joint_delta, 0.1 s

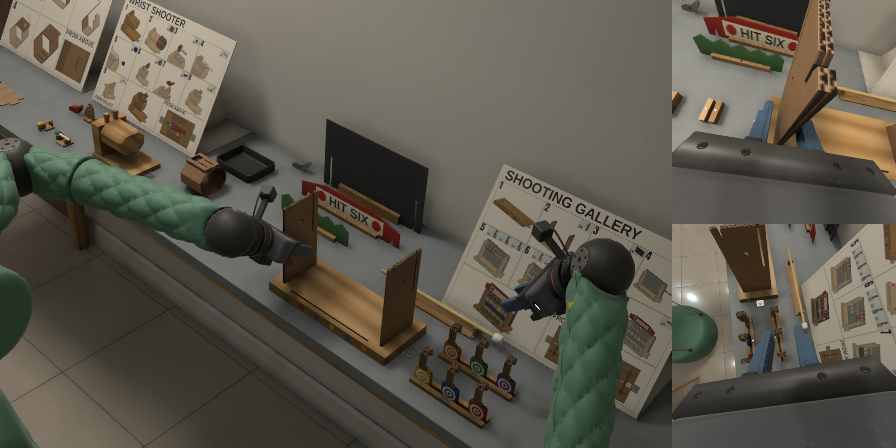R joints 68 53 -35 90 -76 95 -55, 831 -390 209, 18 64 -75, 98 -5 19, 29. L joints 90 40 -86 121 -143 82 81, 805 63 95, 82 -5 -57, -5 -100 0, 30. Torso joints 462. Base. Camera -215 -821 1124, 64 50 -58, 64 -77 4

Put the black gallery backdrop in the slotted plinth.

B500500500
